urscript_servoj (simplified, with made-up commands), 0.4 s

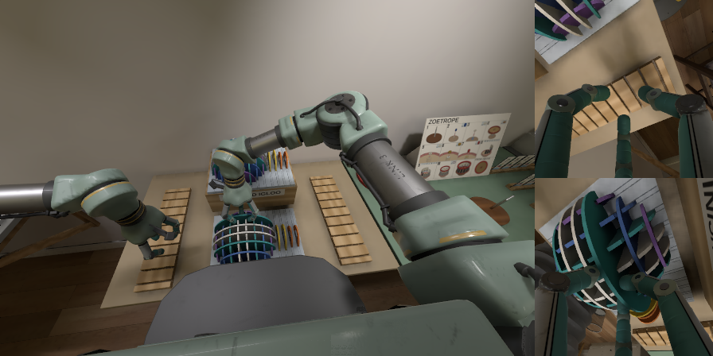R joints 94 1 -116 88 -95 78 -64, 419 46 131, -19 -2 -98, 51 -85 -9, 26, tips 0 -30 147, 2 1 142, -27 15 147. L joints 100 60 -119 136 -126 86 -129, 340 272 172, 0 -1 -100, -100 0 0, 40, tips 0 28 147, 24 -14 147, -24 -14 147. Torso joints 451. Base. Camera 104 -6 683, 65 -8 -75, -11 -99 0
right: servoj([1.6348, 0.0260, -2.0322, 1.5396, -1.6658, 1.3634, -1.1134])
right: rq_move(208)
right: set_thumb([0.000, -0.030, 0.147])
right: set_index([0.002, 0.001, 0.142])
right: set_middle([-0.027, 0.015, 0.147])
left: servoj([1.7505, 1.0518, -2.0711, 2.3784, -2.2029, 1.5006, -2.2444])
left: rq_move(183)
left: set_thumb([0.000, 0.028, 0.147])
left: set_index([0.024, -0.014, 0.147])
left: set_middle([-0.024, -0.014, 0.147])
set_torso([0.451])
set_base([0.000, 0.000, 0.0000])

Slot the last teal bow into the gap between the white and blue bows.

right: servoj([1.6050, 0.0213, -2.0466, 1.5250, -1.6825, 1.3408, -1.1067])
right: rq_move(210)
right: set_thumb([0.000, -0.029, 0.146])
right: set_index([-0.001, 0.000, 0.140])
right: set_middle([-0.026, 0.016, 0.146])
set_base([0.000, 0.000, -0.0001])
